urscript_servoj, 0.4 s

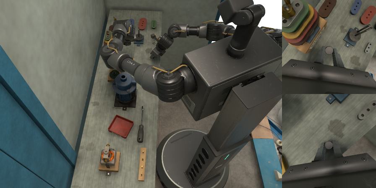R joints 59 0 -77 60 -52 -40 -84, 614 47 18, 38 21 -90, 49 -87 0, 25. L joints 71 23 -78 66 -57 -32 -71, 722 198 108, 49 -5 -87, -15 -99 -3, 25. Torso joints 786. Base. Camera -377 579 1265, 50 -22 -84, -42 -91 -1
servoj([1.0241, 0.0049, -1.3470, 1.0493, -0.9120, -0.6985, -1.4668]) # right
rq_move(198) # right
servoj([1.2355, 0.3990, -1.3662, 1.1478, -1.0026, -0.5636, -1.2445]) # left
rq_move(198) # left
set_torso([0.786])
set_base([0.000, 0.000, 0.0000])

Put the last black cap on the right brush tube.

servoj([1.0643, 0.0327, -1.2850, 1.1784, -1.0373, -0.7467, -1.3554]) # right
rq_move(255) # right
servoj([1.2355, 0.3955, -1.3432, 1.1698, -1.0313, -0.5791, -1.1825]) # left
rq_move(255) # left
set_base([0.000, 0.000, 0.0003])
